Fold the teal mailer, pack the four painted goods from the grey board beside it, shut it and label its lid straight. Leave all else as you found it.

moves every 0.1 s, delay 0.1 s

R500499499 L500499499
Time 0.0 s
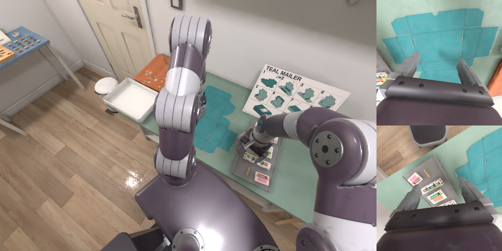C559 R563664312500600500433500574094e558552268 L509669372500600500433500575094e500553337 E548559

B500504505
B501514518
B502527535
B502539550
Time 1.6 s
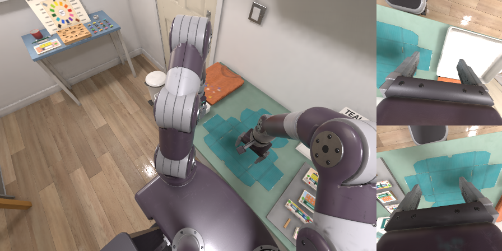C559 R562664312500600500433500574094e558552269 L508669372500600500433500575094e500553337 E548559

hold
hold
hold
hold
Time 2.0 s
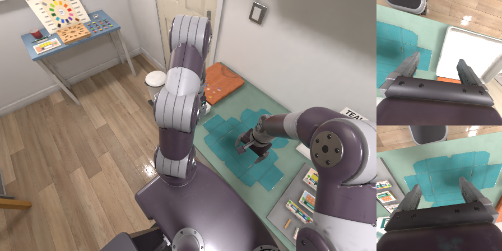C559 R563664312500600500433500574094e558552268 L509669372500600500433500575094e500553337 E548559

E496500
E479498
E449496
E415493
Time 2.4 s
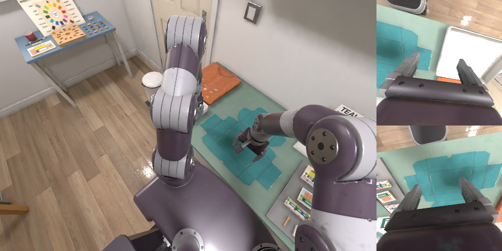C559 R559664315500600500429500571094e556552271 L502670372500600500430500571094e495553337 E545559

E385490
E367488
E362488
E372489
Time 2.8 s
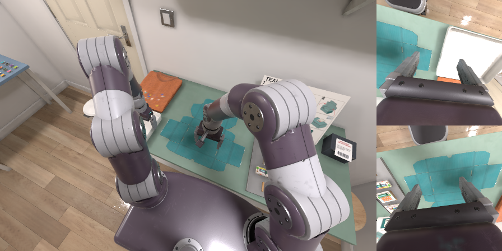C557 R513665333500600500404500529094e531553293 L435670357500600500405500530094e446554322 E517557

E395491
E428494
hold
hold
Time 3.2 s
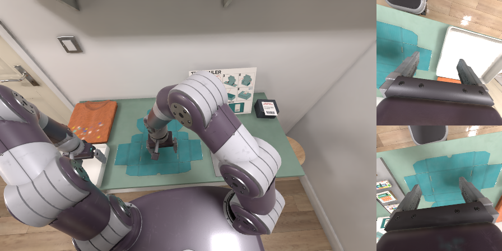C554 R469666329500600500401500486094e502554301 L388671318500600500401500486094e413554291 E492555

hold
hold
hold
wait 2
R502503505500500500460 L503502506500500500460
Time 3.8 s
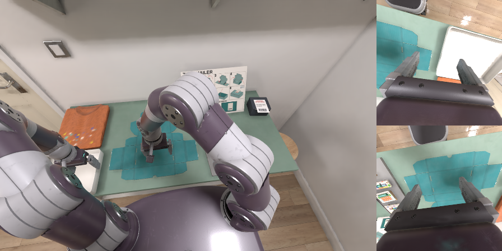C554 R465666328500600500402500482094e500554301 L386671314500600500401500483094e411554288 E490554

R503508512500500500460 L504506514500500500460
R504514523500501500460 L506512526500501500460
R505520532500501500460 L509516536500501500460
R506524537500501500460 L511519542500501501463
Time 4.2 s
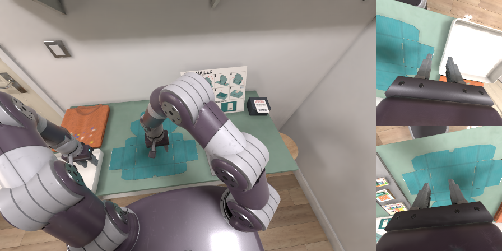C554 R466671335500600500401500483030e499558306 L387675323501600500401501484022e411558294 E490554

R506526539501502501485 L511520544501501501500
R507526540 L511520544501501500500
R507525539501501500500 L512520543501501500500
R506525540501501500500 L512520544
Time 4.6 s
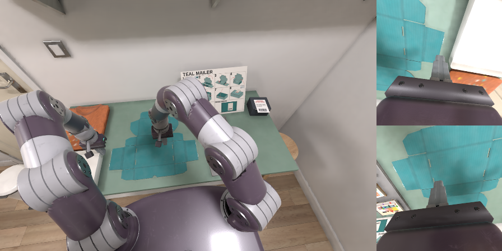C554 R469682352500600499401500485000e498569318 L392685341500600499401500485000e413569306 E490554

R506525540 L511520544501501500500
R506524539501501500500 L510520543501502500500
R506523535501502500500 L510519540
R504516526 L508513529
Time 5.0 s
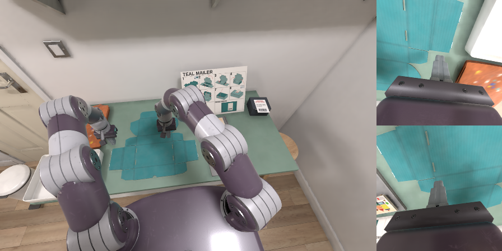C554 R471694370501600499401500487000e499585329 L397694361500600499401500487000e416583317 E490554

R503509516 L505507518
R502504506 L503502508
R501500501
L501499499
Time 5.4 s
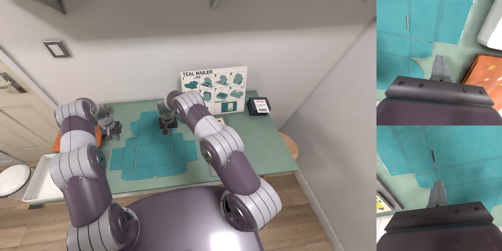C554 R472698376500600499401500487000e500593333 L399697368500600499401500487000e418591322 E490554

hold
hold
hold
L501498499
R502498498
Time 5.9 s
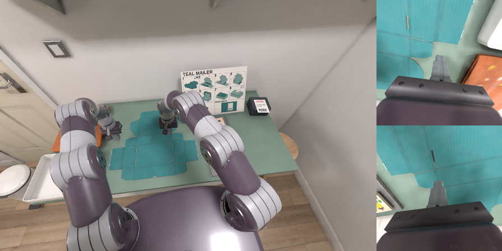C554 R472698376500600500401500487000e500593333 L398697368500600500401500487000e418592322 E490554

L502498498
hold
hold
hold
R497504498 L501505500
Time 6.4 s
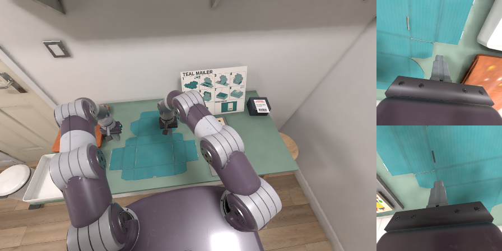C554 R472697376500600500401500487000e500593333 L399697367500600500401500487000e418591322 E490554

R493510497 L501511499
R491518497 L502519499
R491523497501500501500 L502524499501501501500
R495521497 L502520499
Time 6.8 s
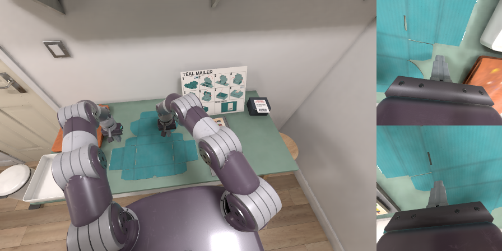C554 R469702375500600500401500487000e498598333 L399702368500600500401500487000e417595323 E490554

R499515498 L501512499
R501509499 L501507499
R501505499 L501504499
R501503499 L501503499
